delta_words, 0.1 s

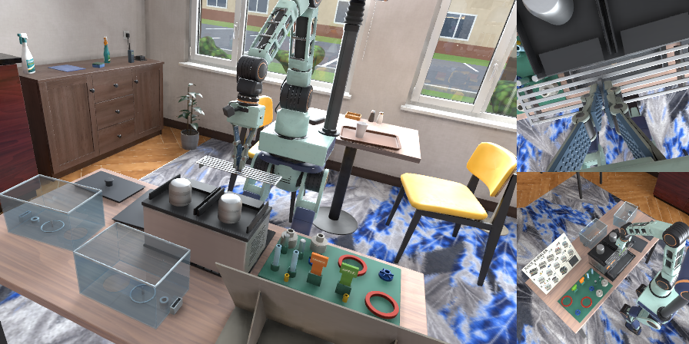R -9 434 947, -3 100 -9, -93 0 37, 5. Base. Camera 691, 5 44 90, 99 -11 0

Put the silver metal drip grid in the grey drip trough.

R left 17 down 33 away 22 tipaway 0 close 5 B500500500
